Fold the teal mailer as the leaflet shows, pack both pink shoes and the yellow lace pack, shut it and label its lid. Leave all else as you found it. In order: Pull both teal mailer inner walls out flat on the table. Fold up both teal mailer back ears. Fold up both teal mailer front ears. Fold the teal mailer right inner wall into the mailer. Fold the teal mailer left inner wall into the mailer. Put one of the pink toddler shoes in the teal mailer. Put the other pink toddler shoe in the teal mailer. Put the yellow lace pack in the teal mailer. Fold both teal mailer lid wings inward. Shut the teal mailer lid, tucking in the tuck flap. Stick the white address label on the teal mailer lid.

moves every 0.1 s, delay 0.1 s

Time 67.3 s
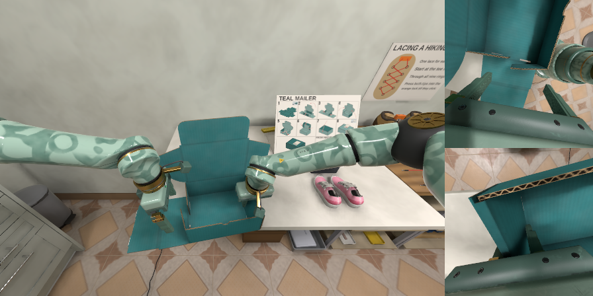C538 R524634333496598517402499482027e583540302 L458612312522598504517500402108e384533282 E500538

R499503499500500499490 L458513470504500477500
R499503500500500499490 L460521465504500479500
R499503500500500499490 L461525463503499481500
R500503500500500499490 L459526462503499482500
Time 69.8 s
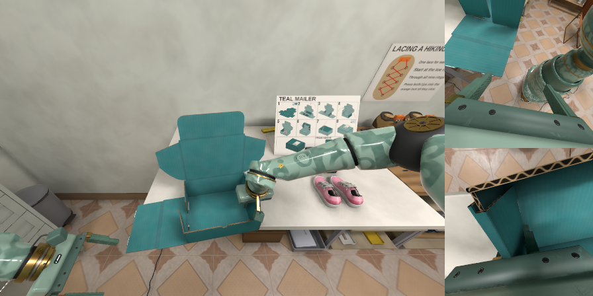C538 R524636334496598520402499483020e583542303 L426630284569571513518501402108e361549225 E500538

R500513500
R500514500
R500515500
R500516500
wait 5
R500508500499499500510
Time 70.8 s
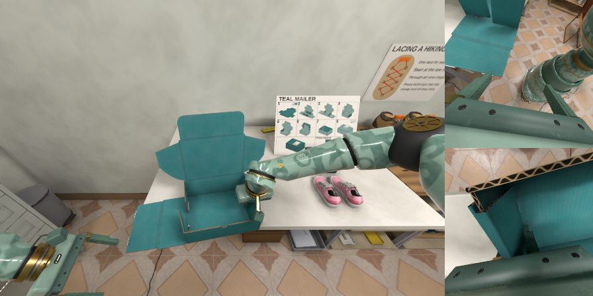C538 R524636334496598520402500483020e583542303 L426630285569571513518501402108e361549225 E500538

R500501500498498499500
R500499501494498498500 L500500501
R500499502492499498500
R500499500494500499500
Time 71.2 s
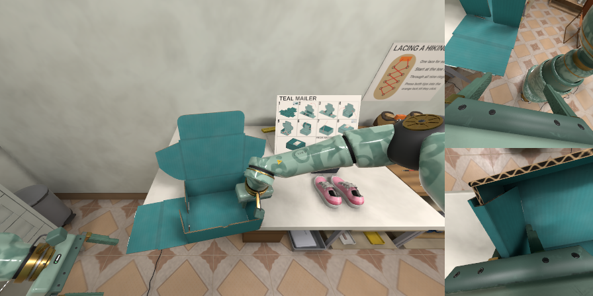C538 R524636333498599512402500481031e581541303 L426629284569571513518501402108e361549224 E500538

hold
R501499500500500500497
R500500500500500500490
R500500500500500500490
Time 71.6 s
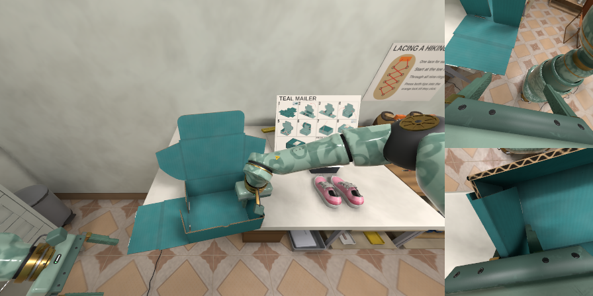C538 R524636333498599510402500481023e581542303 L426629284569571513518501402108e361549224 E500538

R500500499500500500490
R501500499500500499490
R501500500500500499491
R501501500500500499491
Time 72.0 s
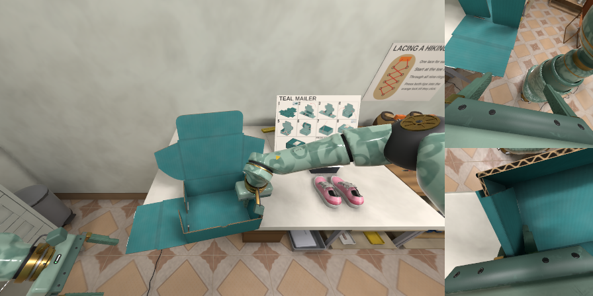C538 R524636333497599510402499481014e581542303 L426630284569571513518500402108e361549224 E500538

R500501500500500499493
R500500500500500499494
R500500500500500500495
R501500500500500500495
